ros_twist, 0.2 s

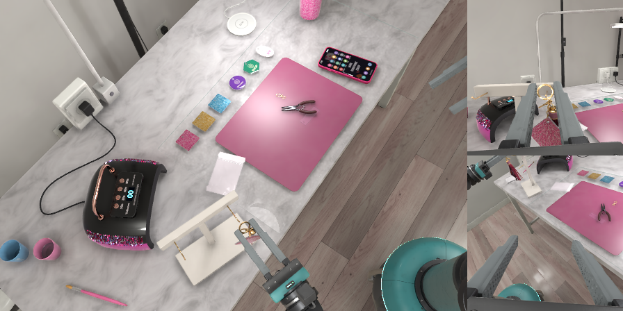R 378 -45 242, 15 83 -54, 87 -37 -32, 80. L 370 476 237, 99 8 13, 7 -100 4, 24. Camera 192 548 988, 40 -16 -90, -54 -84 -8

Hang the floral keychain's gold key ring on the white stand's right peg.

right_twist: {linear: {x: 0.000, y: 0.000, z: 0.000}, angular: {x: 0.00, y: 0.00, z: 0.00}}
right_gripper: {position: 0.080}
left_twist: {linear: {x: 0.000, y: 0.000, z: 0.000}, angular: {x: 0.00, y: 0.00, z: 0.00}}
left_gripper: {position: 0.021}
